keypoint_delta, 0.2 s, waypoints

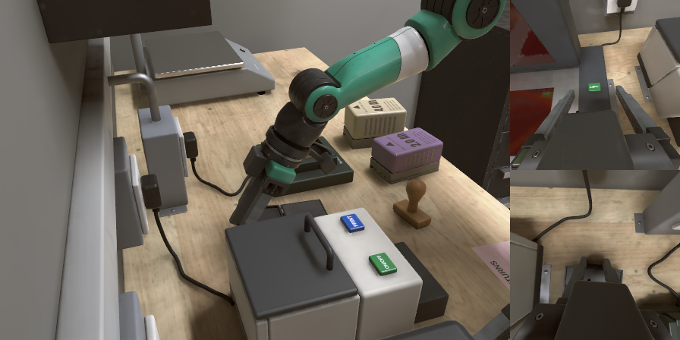R -46 468 575, -49 87 -9, -18 0 98, 32. L 171 406 214, -69 70 -20, -27 0 96, 80. Camera 494, -2 53 85, 100 4 0

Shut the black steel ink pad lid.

R500492500500500504502500495 L500500500
